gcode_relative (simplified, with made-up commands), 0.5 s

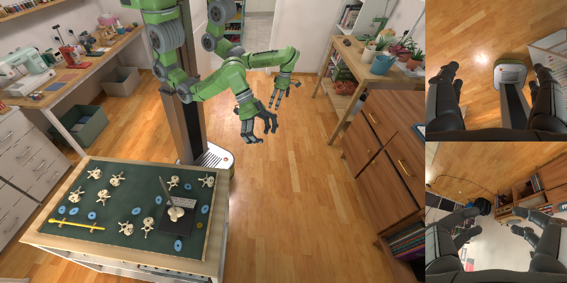R 590 -276 379, 63 -13 -77, 20 98 0, 52, tips 18 -34 134, 18 34 133, -18 34 133, -18 -34 133. L 469 196 221, 0 0 -100, 0 -100 0, 126, tips 18 74 147, 18 -74 147, -18 -74 147, -18 74 147. Base. Camera 752 -753 877, -45 53 -72, 80 60 -6

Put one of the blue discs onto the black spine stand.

T1 G91 G1 X-23.2 Y-104.0 Z-81.3 A0.1 B-0.4 C-21.0 S52.1
